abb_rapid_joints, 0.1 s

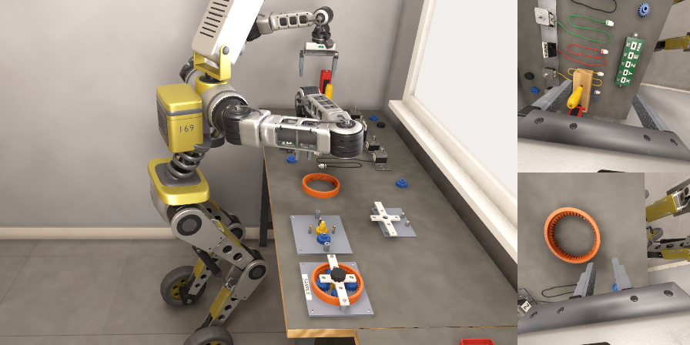R joints 98 51 -91 135 -83 91 15, 303 -158 94, 0 -1 -100, -93 36 -1, 30. L joints 120 23 -99 70 -66 102 -66, 499 129 270, 1 0 -100, -92 39 0, 110. Torso joints 317. Base. Camera -356 -1249 773, 36 78 -51, 92 -39 4
T_ROB_R: MoveAbsJ [98.0,50.8,-90.8,134.7,-82.8,90.7,14.8], vmax, fine, tool0;
T_ROB_R: g_MoveTo 30.4;
T_ROB_L: MoveAbsJ [119.9,23.2,-98.8,70.0,-65.7,102.4,-65.6], vmax, fine, tool0;
T_ROB_L: g_MoveTo 110.0;
Set_torso [317.4];
Set_base [0.0,0.0,0.0];

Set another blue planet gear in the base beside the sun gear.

T_ROB_R: MoveAbsJ [96.7,38.5,-90.5,128.1,-83.9,89.7,20.5], vmax, fine, tool0;
T_ROB_L: MoveAbsJ [119.9,23.2,-98.8,70.0,-65.7,102.3,-65.6], vmax, fine, tool0;
Set_base [-0.2,0.0,0.0];
